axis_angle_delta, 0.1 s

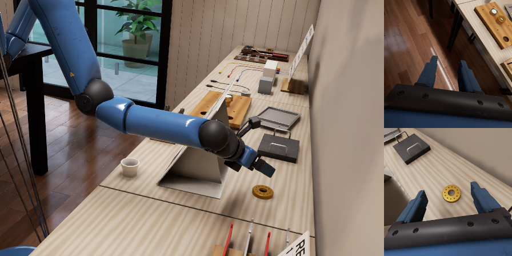R 487 -646 114, 82 -8 -56, -10 -100 0, 87. L 490 309 321, 74 -5 -67, -7 -100 0, 42. Base. Camera -347 -1165 603, 67 63 -38, 71 -70 10

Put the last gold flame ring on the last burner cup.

right position: 0.0 0.0 -1.3
left position: 0.1 0.0 0.0
base: 0.0 0.0 0.0
